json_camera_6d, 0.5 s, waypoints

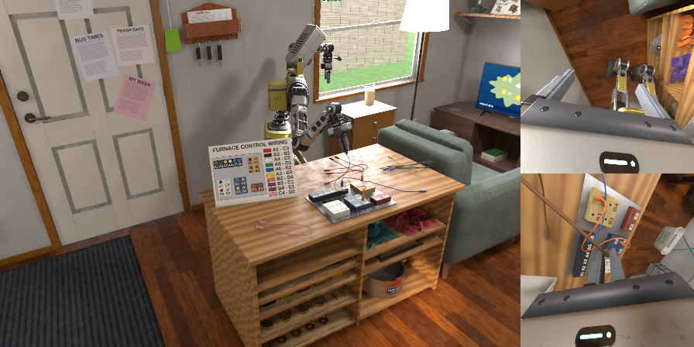R 423 -119 1894, 29 96 2, 76 -22 -60, 11. L 464 -651 2655, 5 89 45, -2 45 -89, 110. Base. Camera 990, -5 -89 -45
{"right": {"position": [0.423, -0.119, 1.894], "rotation": [0.575, -0.187, 0.796, 0.765, -0.222, -0.605], "gripper": 0.011}, "left": {"position": [0.464, -0.651, 2.655], "rotation": [0.999, -0.035, -0.040, -0.020, 0.453, -0.891], "gripper": 0.110}, "base": [0.000, 0.000, 0.000]}

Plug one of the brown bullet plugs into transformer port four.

{"right": {"position": [0.507, -0.099, 1.864], "rotation": [0.663, -0.617, 0.423, 0.581, 0.069, -0.811], "gripper": 0.000}, "left": {"position": [0.464, -0.651, 2.655], "rotation": [0.999, -0.035, -0.040, -0.020, 0.453, -0.891], "gripper": 0.110}, "base": [0.000, 0.000, 0.000]}
